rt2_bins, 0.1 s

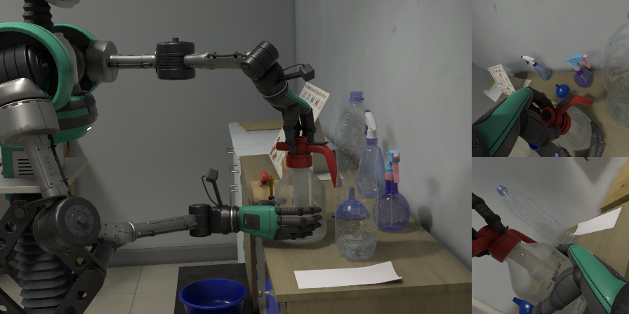R 561 -77 933, 87 50 0, 50 -87 1, 96, tips 15 -13 122, 21 111 121, 4 111 122, -13 110 120, -28 107 101. L 564 -77 1069, 1 -1 -100, -69 -73 0, 35, tips 16 -23 124, 21 -72 125, 3 -74 126, -12 -66 122, -28 -68 110. Base. Camera 363 -1371 1331, 5 98 -21, 100 -6 -5

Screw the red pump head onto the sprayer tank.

0 128 128 128 128 128 128 5 128 128 128 128 128 128 128 128 128 128 128 128 128 128 128 128 128 128 127 128 116 202 128 128 128 128 128 128 128 128 128 128 128 128 128 128 128 128 128 128
